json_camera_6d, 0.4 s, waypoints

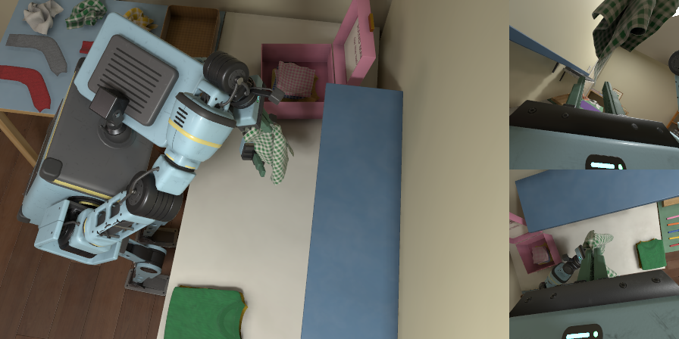R 29 -101 1231, 41 44 80, -13 89 -43, 3. L 41 6 1440, 24 65 -72, -94 -2 -33, 33. Base. Camera 2399, -1 -44 -90
{"right": {"position": [0.029, -0.101, 1.231], "rotation": [0.902, -0.071, -0.426, -0.133, 0.893, -0.430], "gripper": 0.003}, "left": {"position": [0.041, 0.006, 1.440], "rotation": [0.230, -0.760, -0.608, -0.943, -0.021, -0.332], "gripper": 0.033}, "base": [0.000, 0.000, 0.000]}

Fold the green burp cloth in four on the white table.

{"right": {"position": [0.029, -0.101, 1.231], "rotation": [0.902, -0.071, -0.426, -0.133, 0.893, -0.429], "gripper": 0.006}, "left": {"position": [0.049, 0.025, 1.417], "rotation": [0.230, -0.760, -0.608, -0.943, -0.020, -0.332], "gripper": 0.033}, "base": [0.000, 0.000, 0.000]}
